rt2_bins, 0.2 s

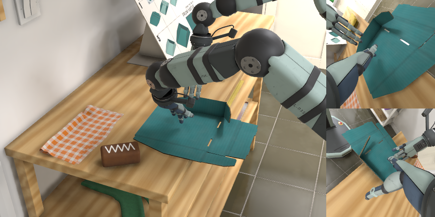R 533 -126 893, 0 -36 -93, -2 93 -36, 81, tips 12 -4 105, 23 120 81, 4 129 85, -15 122 82. L 548 78 838, -1 24 -97, -4 97 24, 17, tips 47 -88 62, 22 -120 82, 12 -115 98, -15 -122 82. Base. Camera 183 941 1502, 35 -77 -53, -91 -40 -2

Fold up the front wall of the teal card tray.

0 141 148 115 118 126 128 0 128 128 128 128 128 128 128 128 128 127 127 129 124 154 135 128 128 128 181 128 128 128 128 128 128 123 117 119 128 128 128 128 128 128
